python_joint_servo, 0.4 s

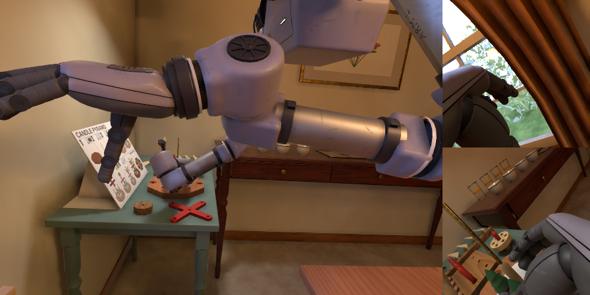R joints 3 -9 55 -74 -93 -155, 356 -371 114, 43 -81 -39, -89 -44 -7, 40, tips 15 19 125, 23 74 126, 5 74 126, -11 40 66, -27 38 59. L joints -36 22 134 -29 -33 60, 388 333 342, 61 -1 -79, -77 -26 -58, 96, tips 15 12 123, 26 -105 124, 5 -106 125, -16 -106 122, -40 -102 103. Torso joints 679. Base. Camera 225 601 406, -6 -98 -20, -100 4 7
right.servo_j([0.046, -0.160, 0.966, -1.287, -1.629, -2.709])
right.gripper.move(0.040)
right.move_thumb(0.015, 0.019, 0.125)
right.move_index(0.023, 0.074, 0.126)
right.move_middle(0.005, 0.074, 0.126)
right.move_ring(-0.011, 0.040, 0.066)
right.move_little(-0.027, 0.038, 0.059)
left.servo_j([-0.626, 0.392, 2.338, -0.506, -0.567, 1.039])
left.gripper.move(0.096)
left.move_thumb(0.015, 0.012, 0.123)
left.move_index(0.026, -0.105, 0.124)
left.move_middle(0.005, -0.106, 0.125)
left.move_ring(-0.016, -0.106, 0.122)
left.move_little(-0.040, -0.102, 0.103)
torso.move(0.679)
base.move(0.000, 0.000, 0.000)

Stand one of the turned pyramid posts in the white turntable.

right.servo_j([0.184, -0.145, 0.958, -1.076, -1.790, -2.576])
right.move_index(0.023, 0.075, 0.126)
right.move_middle(0.005, 0.075, 0.126)
right.move_ring(-0.012, 0.040, 0.065)
left.servo_j([-0.625, 0.391, 2.338, -0.504, -0.568, 1.036])
